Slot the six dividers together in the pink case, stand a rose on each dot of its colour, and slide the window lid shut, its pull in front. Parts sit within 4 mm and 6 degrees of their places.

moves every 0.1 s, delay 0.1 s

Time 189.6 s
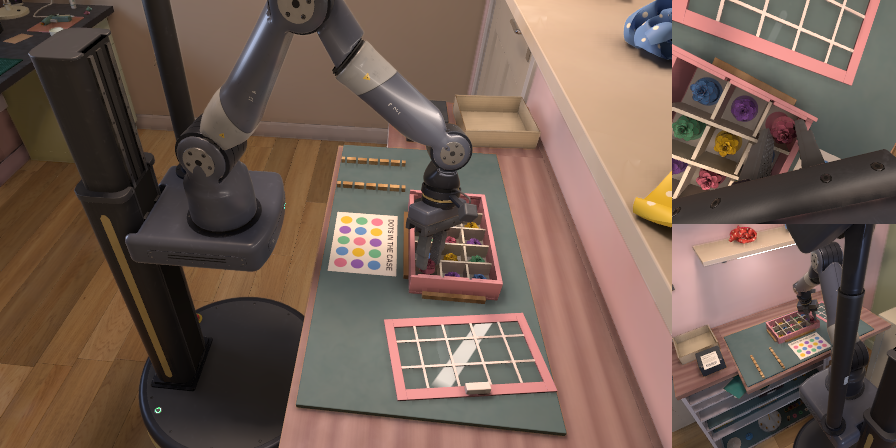C541 R544670412493596473423477440028e488555443

hold
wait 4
R499500501
hold
hold
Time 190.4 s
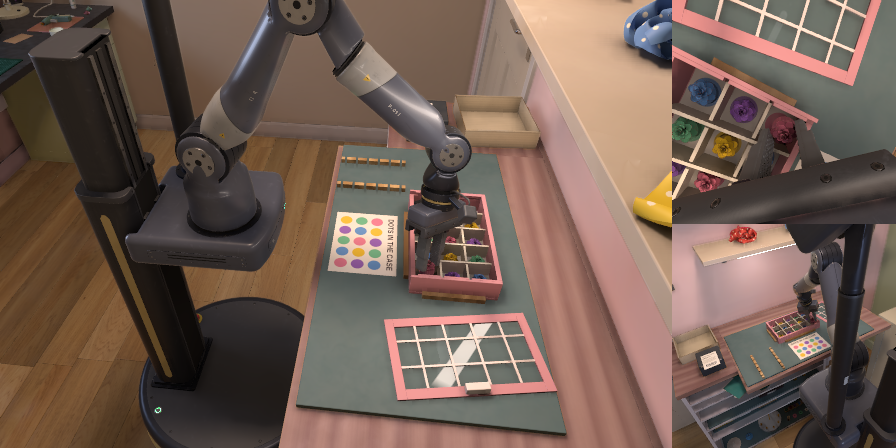C541 R544670413493596473423478440028e488555443

hold
R499502501
R499505501
R500505501
R500503501501500499500
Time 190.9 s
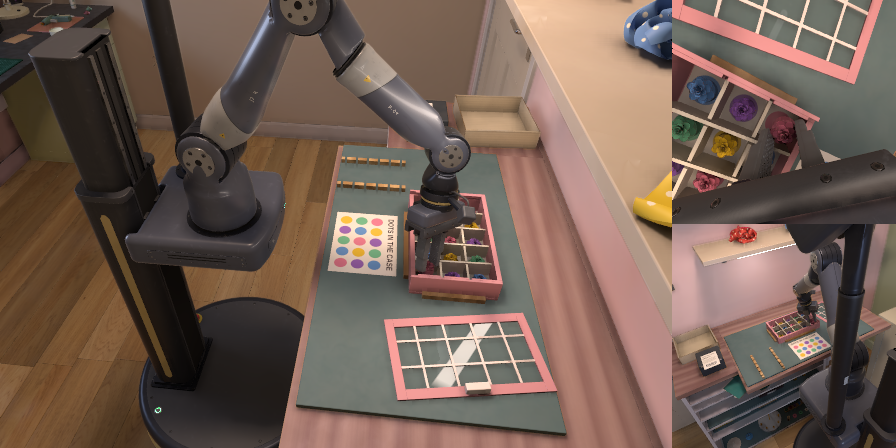C541 R544671413493596473423478440028e489556443

R501502500503500499500
R502502499504500499500
R502502500506500499500
R500503500508500498500
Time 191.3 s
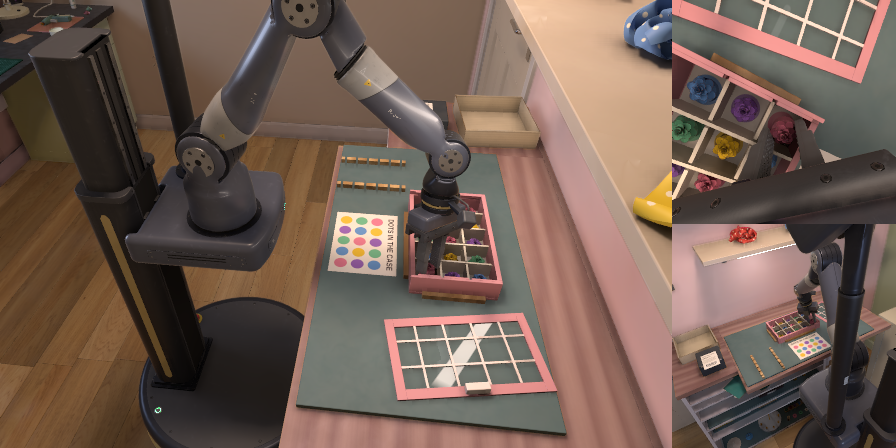C541 R544672413494597477423481439028e489556442

R499505500511500498500
R499507499513500497500
R499507499512500497500
R498506499509500498500
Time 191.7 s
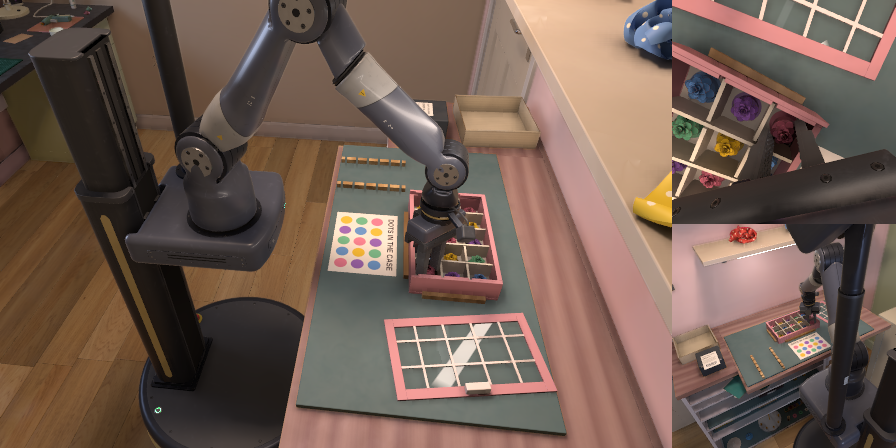C541 R544675413498600494422495437028e489557437

R499503500505500499500
hold
hold
hold
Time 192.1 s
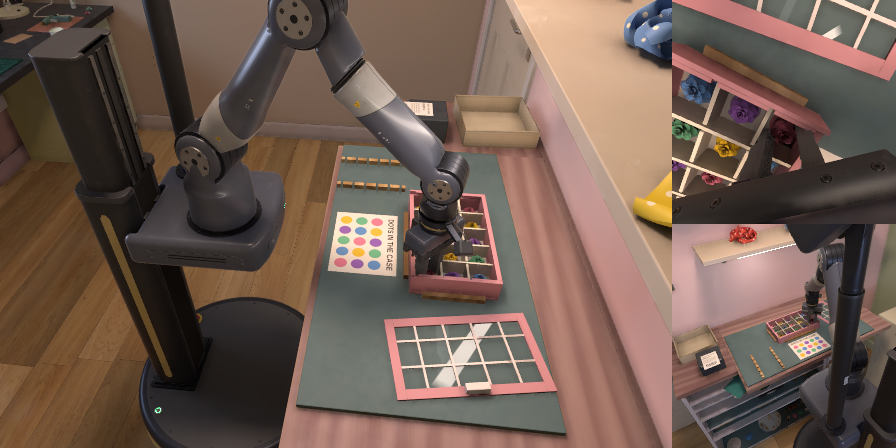C541 R544676413499600500422500437028e489558435

R499500500500500500503
hold
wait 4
R499500500500500500497
hold
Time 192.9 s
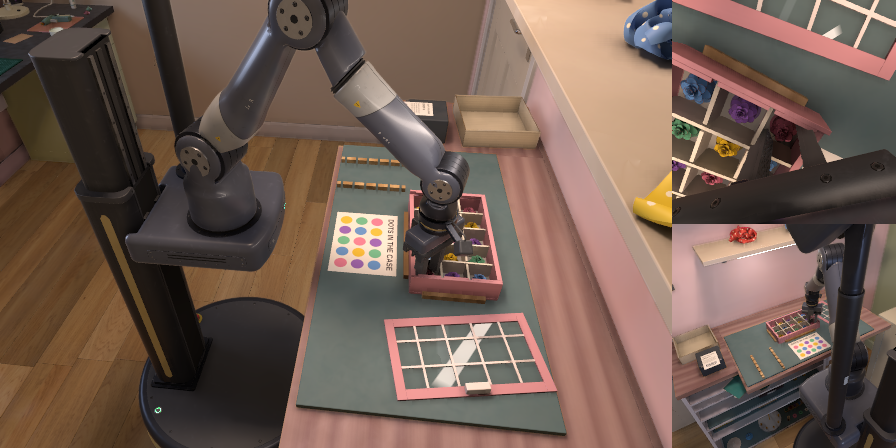C541 R544676413499600500422500437030e489558435

R499496500
R499491500
R500484500
R500478500
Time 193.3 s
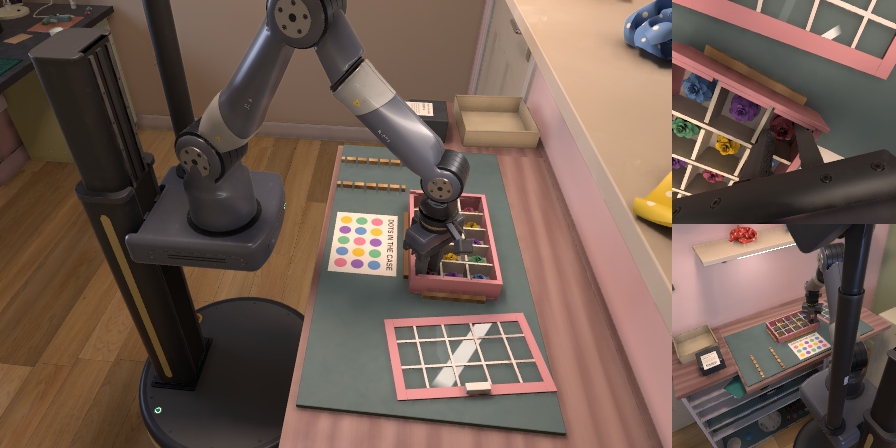C541 R544674413499600500422499437027e488556436

R501477494500497500500
R503481484500492500500
R506487470500487500500
R508494458500481500500
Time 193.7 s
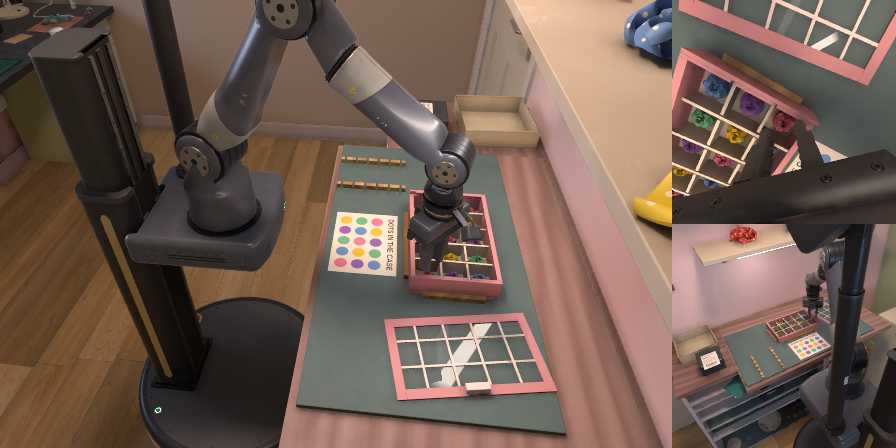C541 R545665408499600500427500431027e485555434

R510498450500477500500
R511500448500476500500
R511500448500476500500
R511500449500476500500
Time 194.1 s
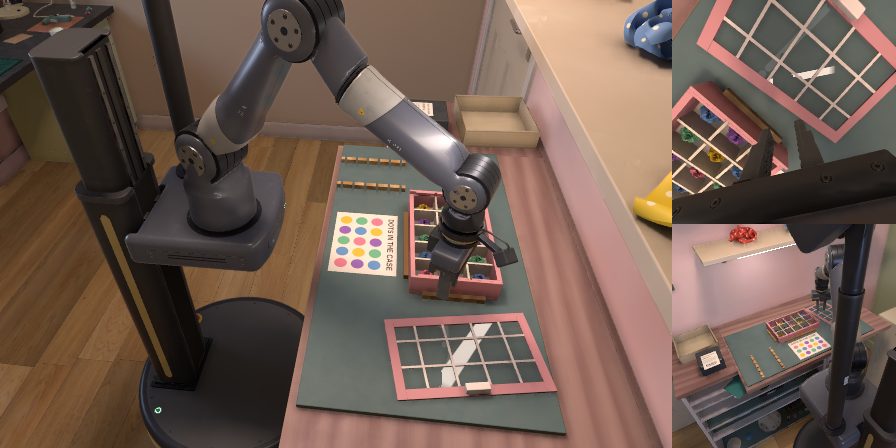C541 R550664387499600501454500411027e490563423

R511500448499476500500
R511500448499476499500
R510505452499477499500
R509513458500480500500
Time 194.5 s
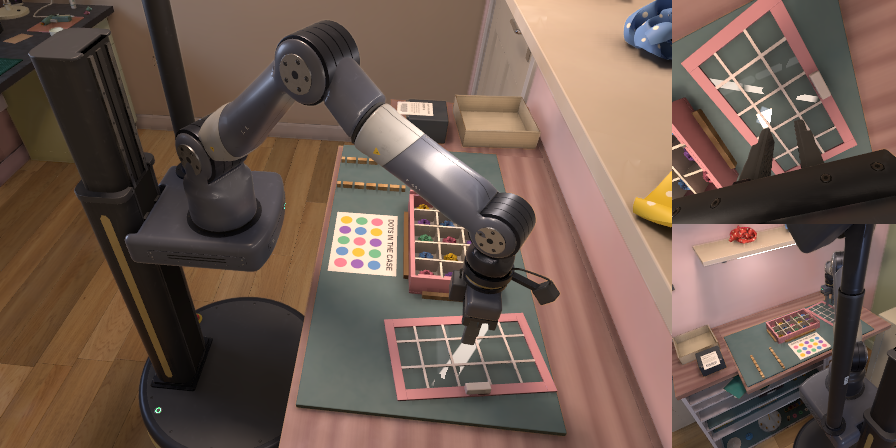C541 R555665365499600501488501401027e495575411

R506518469500485500500
R503519484499492500500
R501513495
R500505500
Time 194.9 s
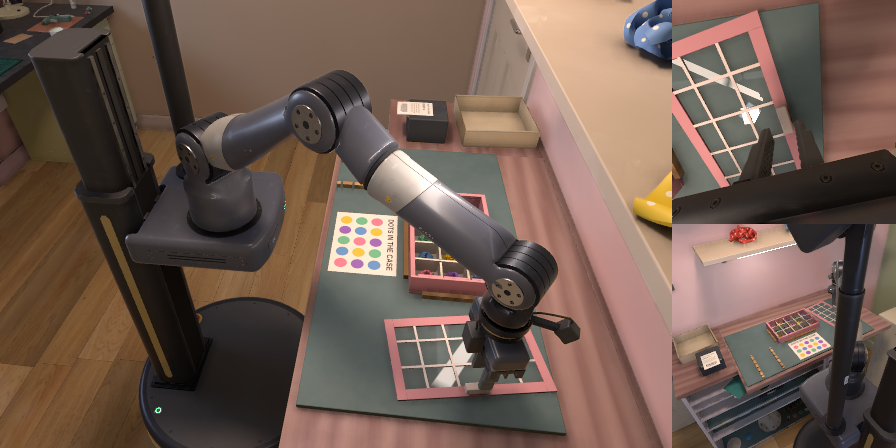C541 R557672354499600501507501400027e498585405

R499500501500500499500
hold
hold
hold
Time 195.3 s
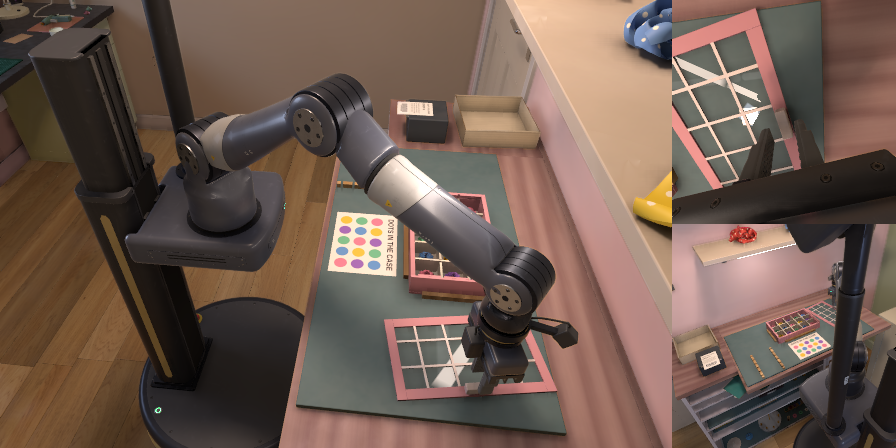C541 R557673354499600501507501400027e498584405

R499506500
R499514500
R498517501
R498514501
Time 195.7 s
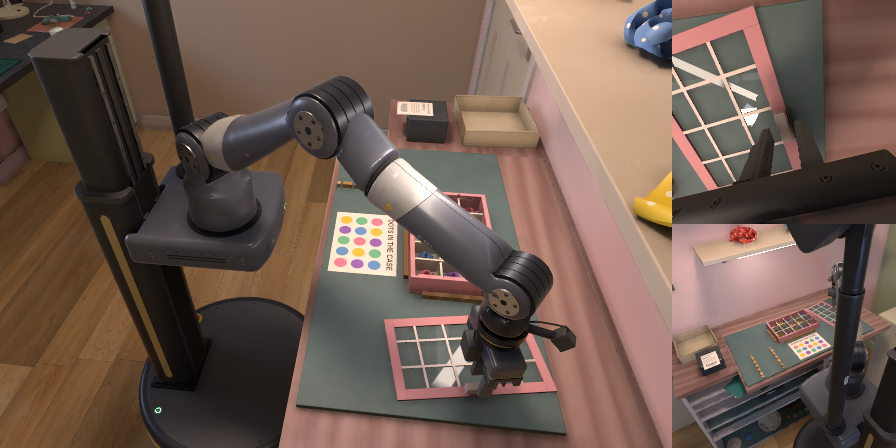C541 R557677354499600501507501400027e499586404

R499508501
hold
hold
R499499500
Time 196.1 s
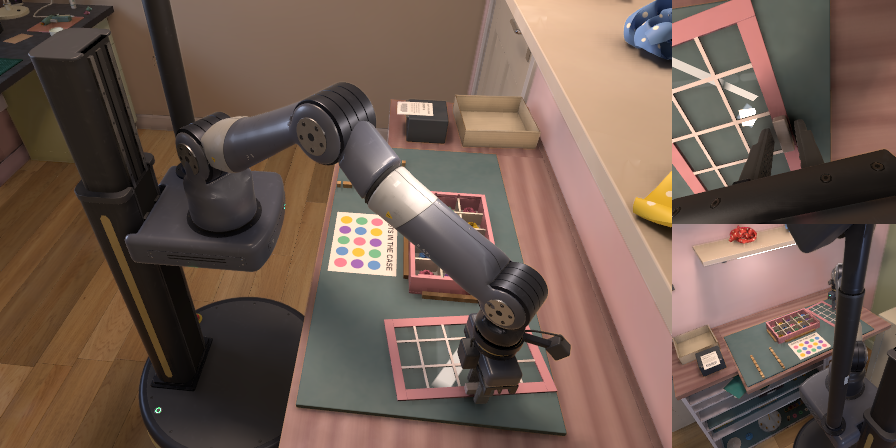C541 R557680354499600501507501400027e499587404

hold
R499499500500500500493
hold
R499499501500500500493
hold
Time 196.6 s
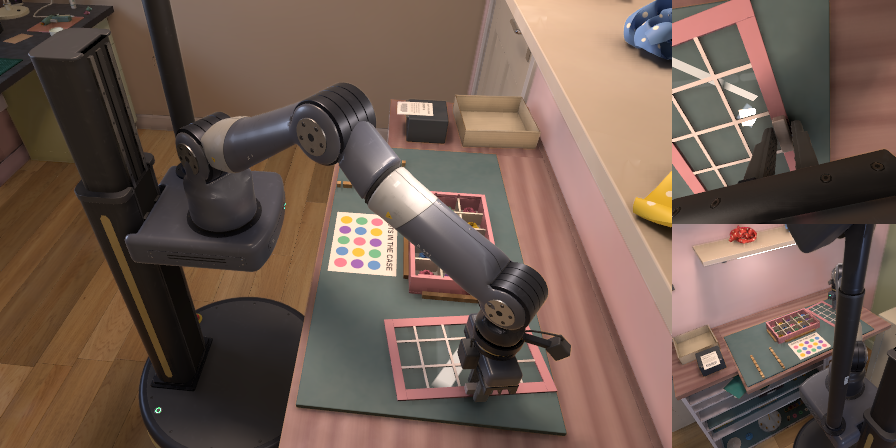C541 R557680354499600501507501400016e499587404

R500499501500500500494
hold
R499499500500500500495
hold
R499494500500500500495
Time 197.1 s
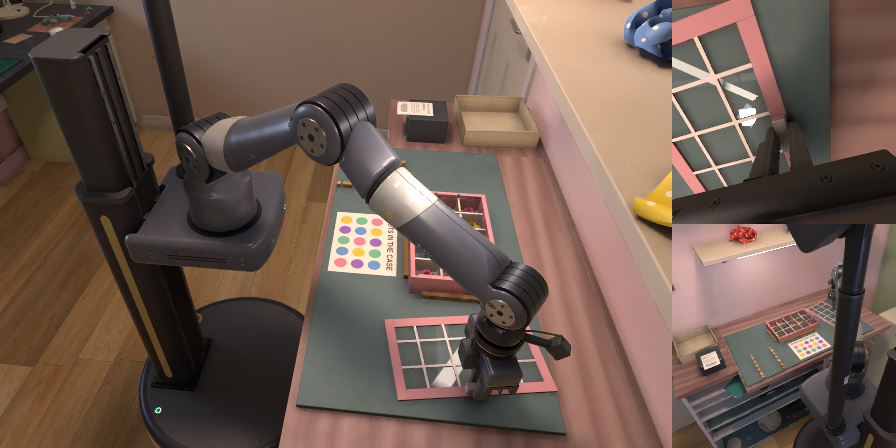C541 R557680354499600501507501400013e499587404

R499485501
R499475501
R499468501
R497467503500502500500
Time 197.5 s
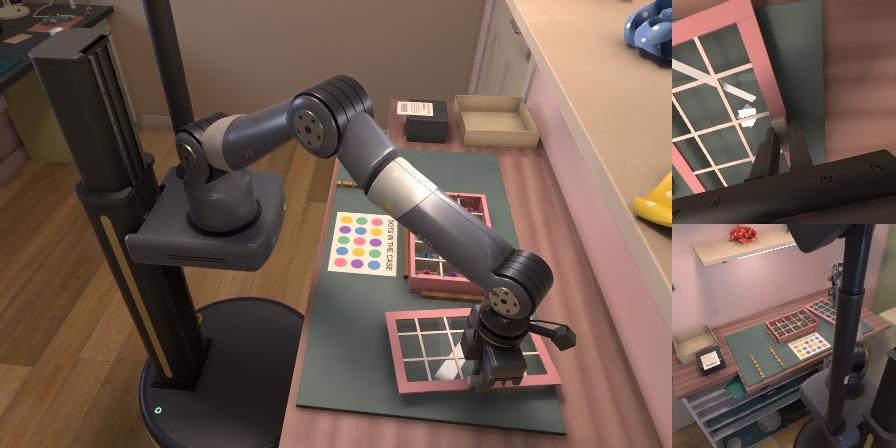C541 R557671354499600501507501400013e497583405

R494468506500505500500
R484475517500511500500
R470484532500521500500
R461491544501529500500
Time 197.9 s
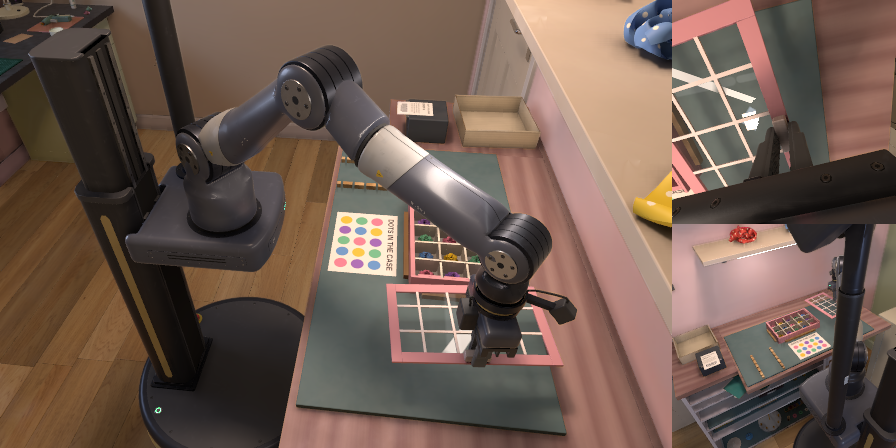C541 R550661361499600500489500401013e491571412

R457497551501532500500
R458499553501532501500
R459499554501531501500
R460500556502531500500
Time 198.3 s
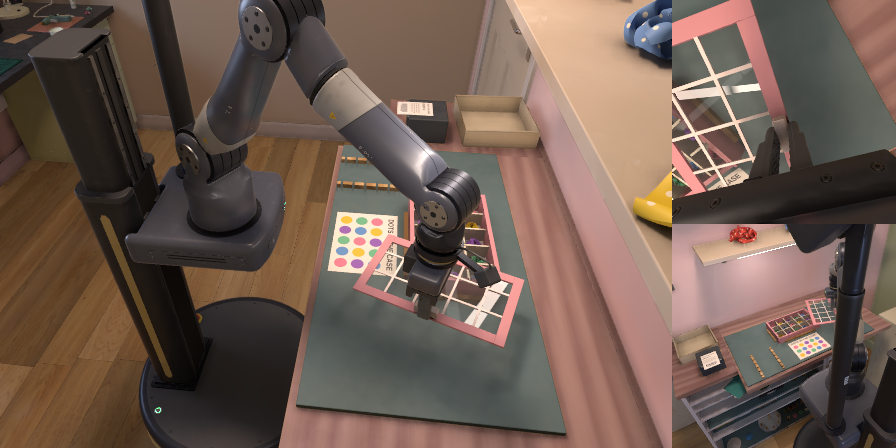C541 R533660384499600500444500417013e478554426

R461500559502532500500
R463499561501532501500
R466499562501532501500
R467500563502532501500
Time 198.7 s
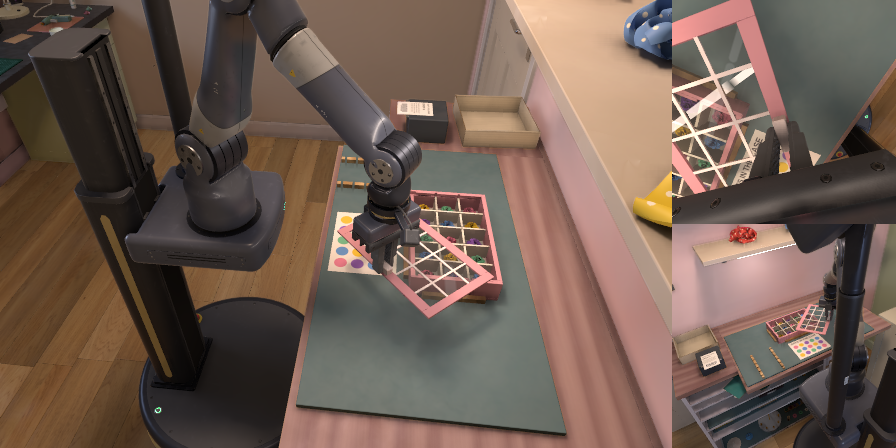C541 R517660410499600501412500453013e464544441

R469500564502532500500
R473501562501531500500
R476503561501530501500
R482507548502524501500
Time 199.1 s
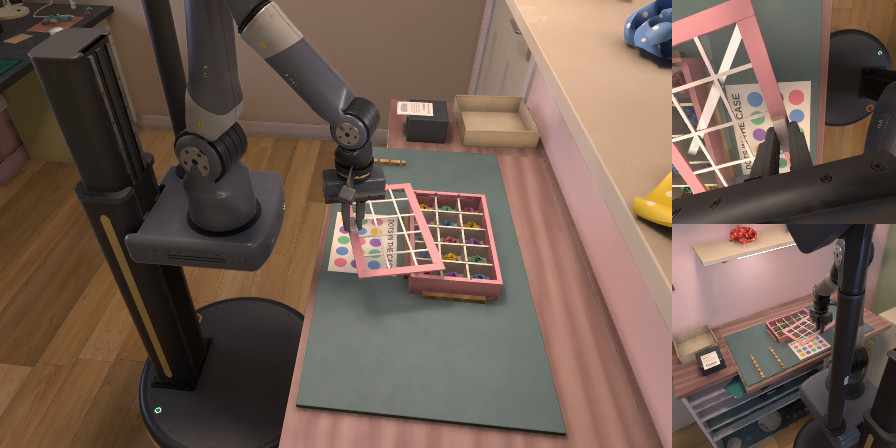C541 R505661437499600501400499497013e451540452

R490512527501514500500
R497512511501506500500
hold
hold
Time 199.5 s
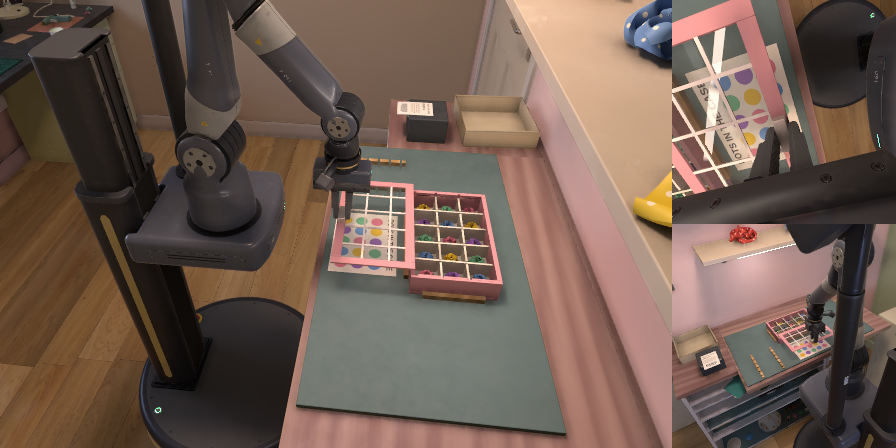C541 R502665444499600503401499511013e452540453

hold
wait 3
R501500499
hold
hold
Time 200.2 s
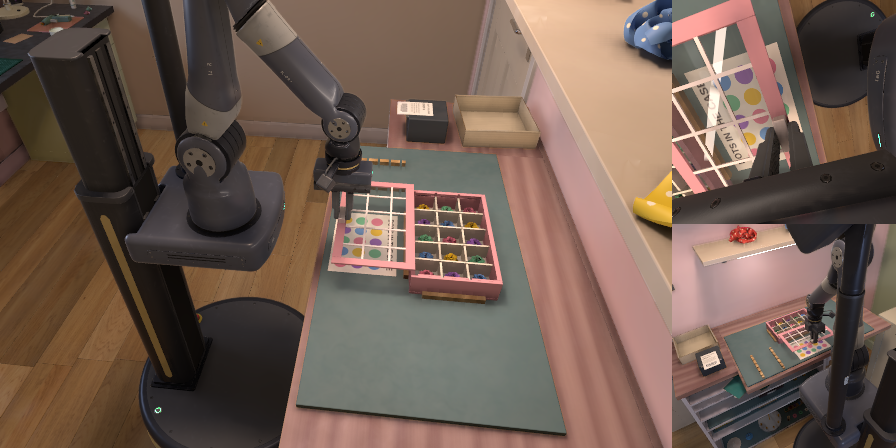C541 R503665444499600503401499511013e453540453

hold
R499502500
R499505500
R500505500
R500504499500500501500
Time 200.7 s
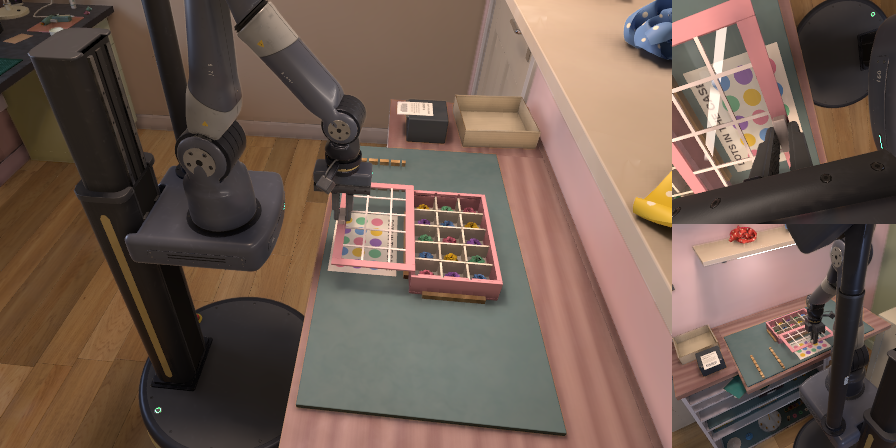C541 R503667444499600503401499511013e454540453

R500502497
R499501496
R499502497
R500504499
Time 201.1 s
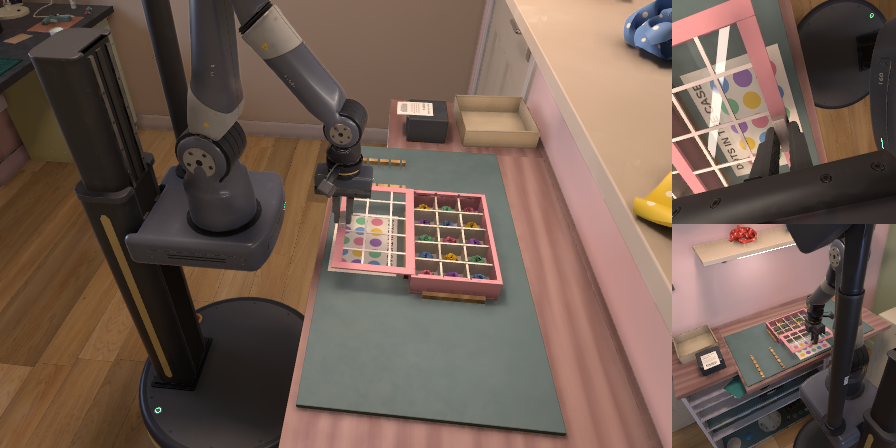C541 R503668443498600503401498510013e456541452

R500504500
R500504501499501500500
R501503501498500500500
R502502500
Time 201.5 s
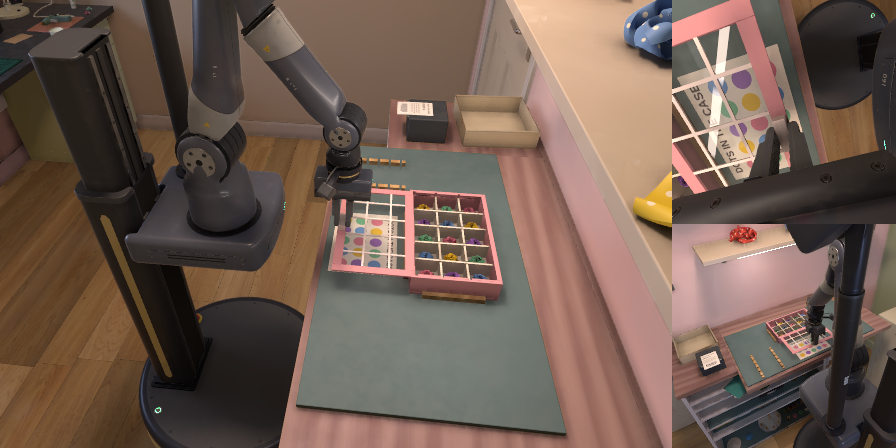C541 R503670443498600501401498511013e458541452

R503501500
R504500499
R506500499
R506500499
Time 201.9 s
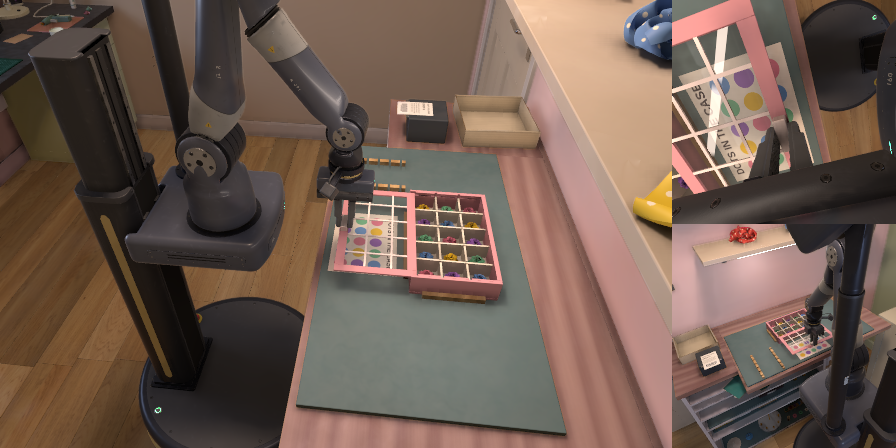C541 R504670443498600501401498510013e460542452

hold
hold
hold
R508500499
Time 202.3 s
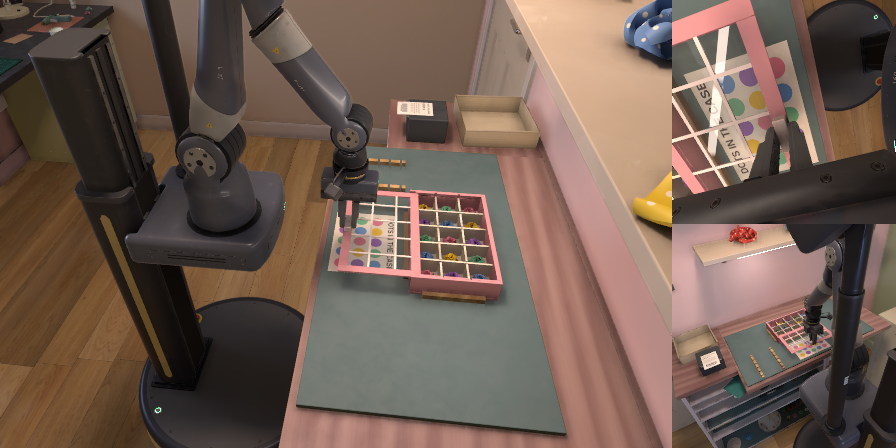C541 R506670443498600501401498510013e460542452

R516500498
R521500498500500499500
R524500497
R528499497
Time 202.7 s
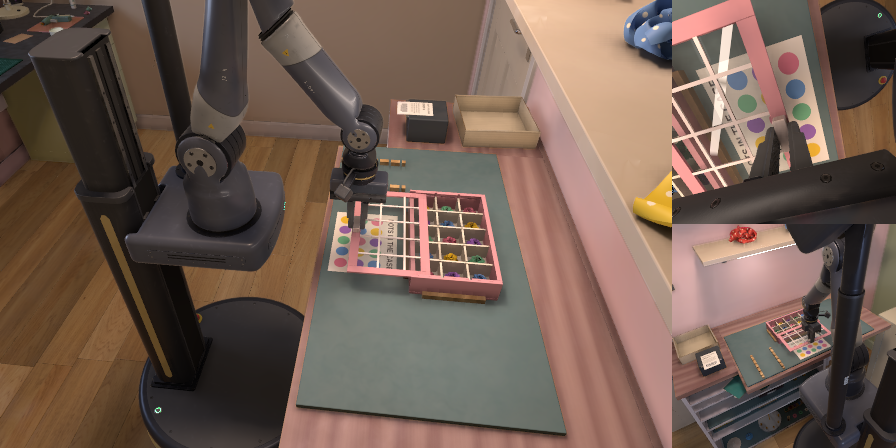C541 R513671442499600501401499510013e466544451

R530499497500500499500
R531500497
R531500496
R531499496
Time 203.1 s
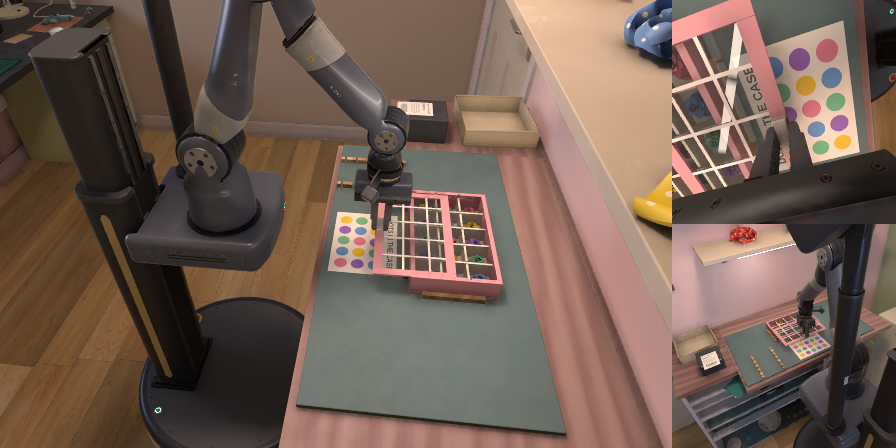C541 R526671441499600501401499510013e475547450

R530499497
R524500498
R519500498
R513499498
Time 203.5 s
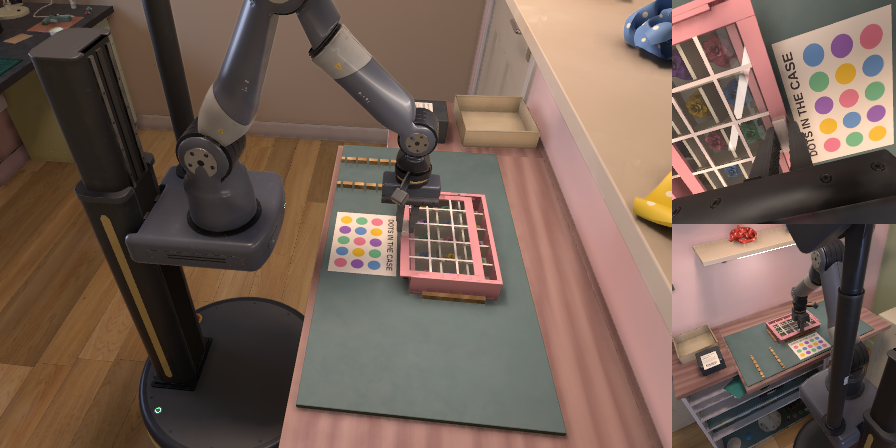C541 R538671440499600501401499510013e482551449

R510499498
R505500499
R501500500
hold
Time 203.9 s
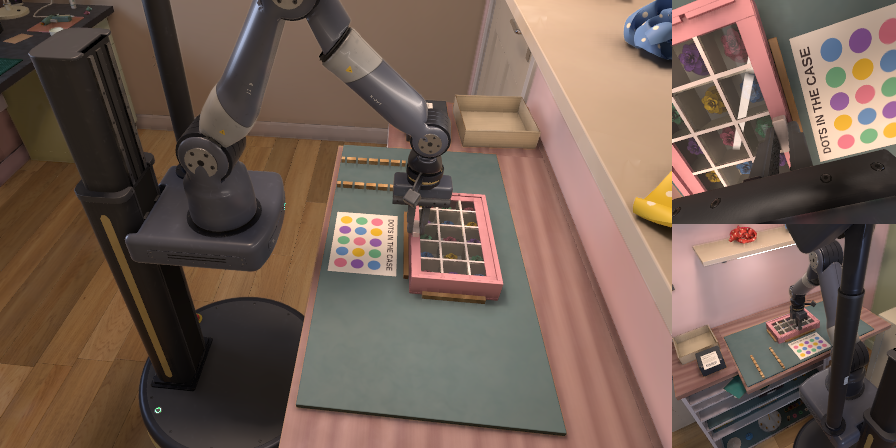C541 R541671439499600501401499510013e484552448

hold
R500500500500500499517
hold
hold
hold
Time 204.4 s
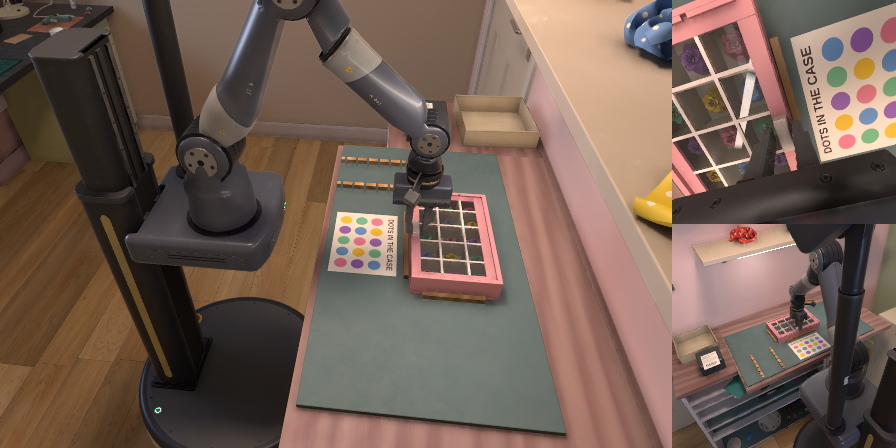C541 R541671439500600501401500510030e484552449

R499495500
R499486500
R497476500
R493467500
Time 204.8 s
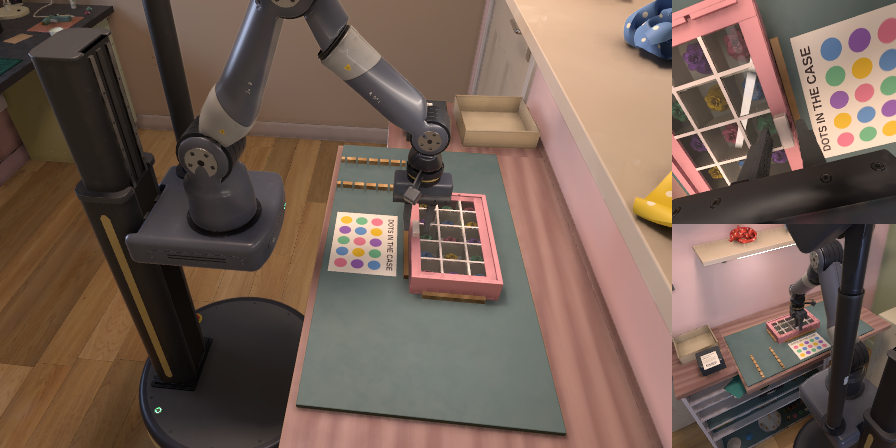C541 R541667439500600501401500510030e480549449

R484463501
R470464502
R461468503
R460472503
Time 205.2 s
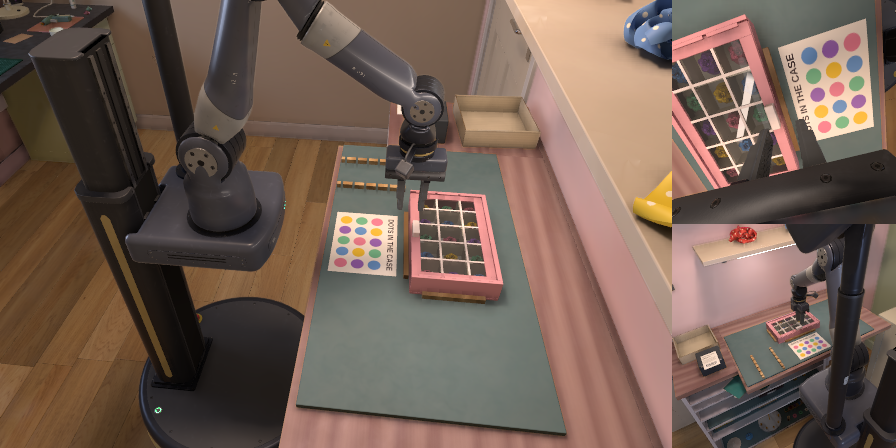C541 R532652440500600501401500510030e463542452

R466478503
R476485502
R486492501
R495497500
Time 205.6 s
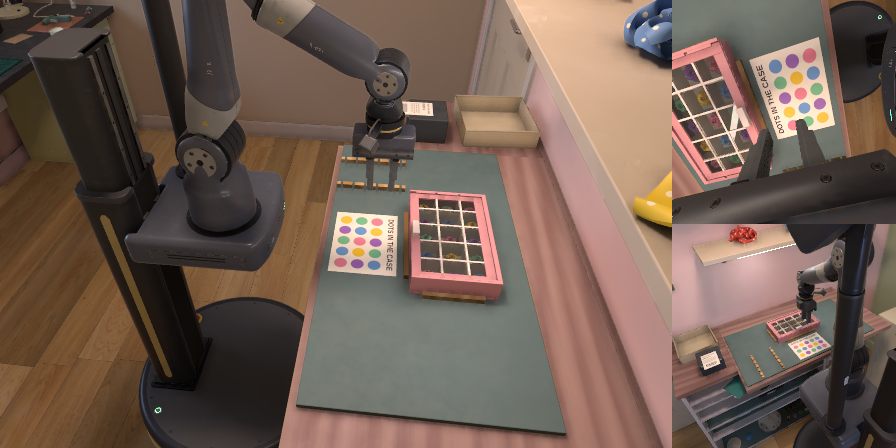C541 R520644442500600501401500510030e449540454

hold
hold
hold
hold
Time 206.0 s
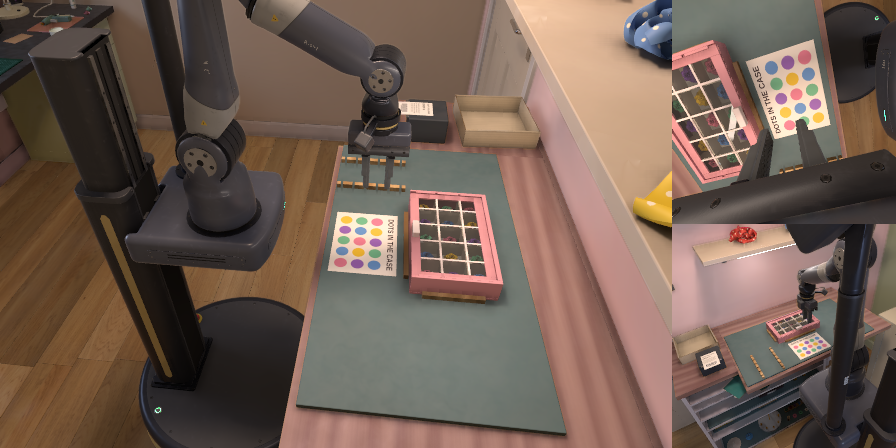C541 R519643442500600501401500510030e449540454

hold
hold
hold
hold
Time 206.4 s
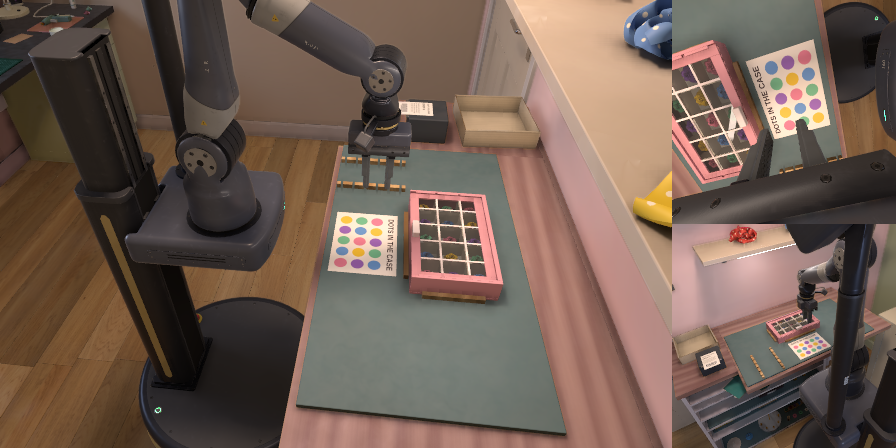C541 R519643442500600501401500510030e449540454

hold
hold
hold
hold
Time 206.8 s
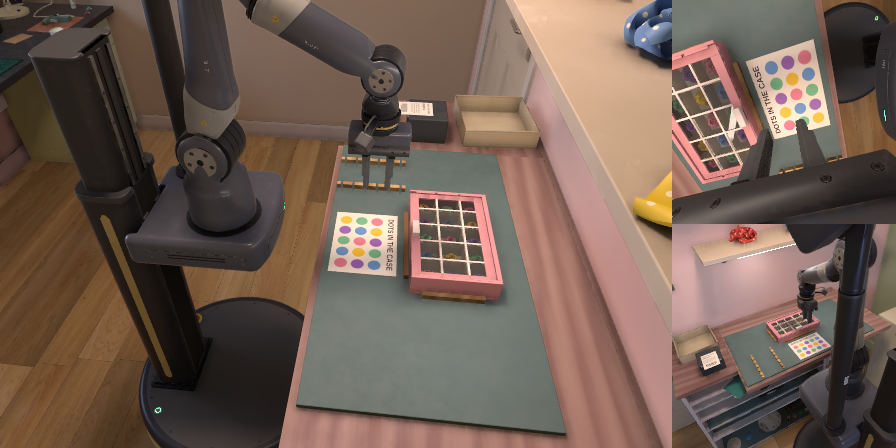C541 R519643442500600501401500510030e449540454

done
